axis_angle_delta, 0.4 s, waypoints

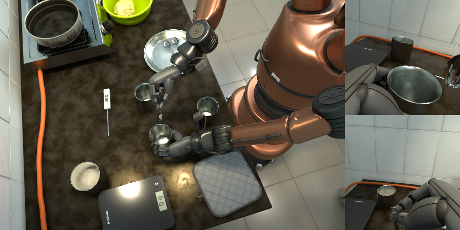R 680 161 241, 28 68 -68, 95 -27 13, 0, tips 13 35 104, 14 45 105, 6 38 53, -9 37 46. L 696 193 67, 46 -73 -50, -84 -54 0, 62, tips 13 -2 104, 18 -77 105, 3 -76 105, -11 -73 102. Camera 713 491 872, -8 -42 -91, -96 28 -4

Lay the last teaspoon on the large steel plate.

right position: -3.5 -7.6 -0.6; rotation: -0.88 0.28 0.38 17.7; gripper: 0.0; thumb: 0.2 1.0 -0.4; index: 0.0 -0.9 -0.3; middle: 0.0 0.0 0.0; ring: 0.0 0.0 0.0
left position: -0.2 0.3 0.4; gripper: 8.1; thumb: 0.0 1.3 -0.2; index: 0.0 -1.2 -0.1; middle: 0.0 -1.4 0.0; ring: 0.0 -1.6 0.0
